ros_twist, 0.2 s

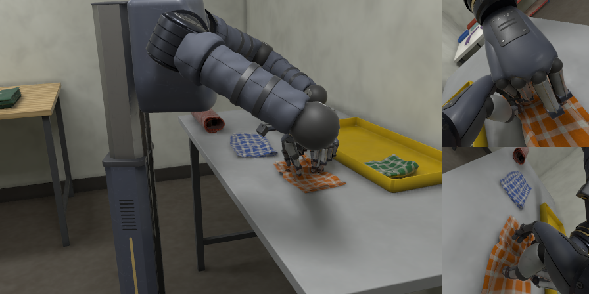R 351 85 33, 18 6 -98, -18 98 3, 60, tips 15 7 124, 24 82 125, 6 83 125, -10 40 66, -22 39 59. L 417 96 21, -6 -2 -100, -17 99 -1, 0, tips 17 -37 125, 25 -51 126, 6 -49 125, -10 -43 56, -22 -42 51. Base. Camera 203 -1204 530, -5 95 -32, 100 4 -4

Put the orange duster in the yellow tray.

right_twist: {linear: {x: 0.006, y: 0.004, z: -0.071}, angular: {x: 0.00, y: 0.00, z: 0.00}}
right_gripper: {position: 0.051}
right_thumb: {thumb_x: -0.001, thumb_y: 0.009, thumb_z: -0.001}
right_index: {index_x: 0.000, index_y: -0.016, index_z: -0.002}
right_middle: {middle_x: -0.001, middle_y: -0.022, middle_z: 0.000}
right_ring: {ring_x: 0.000, ring_y: 0.000, ring_z: 0.000}
right_little: {little_x: 0.000, little_y: 0.000, little_z: 0.000}
left_twist: {linear: {x: 0.002, y: 0.002, z: 0.001}, angular: {x: -0.09, y: 0.23, z: 0.00}}
left_gripper: {position: 0.000}
left_thumb: {thumb_x: 0.000, thumb_y: 0.000, thumb_z: 0.000}
left_index: {index_x: 0.000, index_y: 0.000, index_z: 0.000}
left_middle: {middle_x: 0.000, middle_y: 0.000, middle_z: 0.000}
left_ring: {ring_x: 0.000, ring_y: 0.000, ring_z: 0.000}
left_little: {little_x: 0.000, little_y: 0.000, little_z: 0.000}
cmd_vel: {linear: {x: 0.000, y: 0.000}, angular: {z: 0.00}}
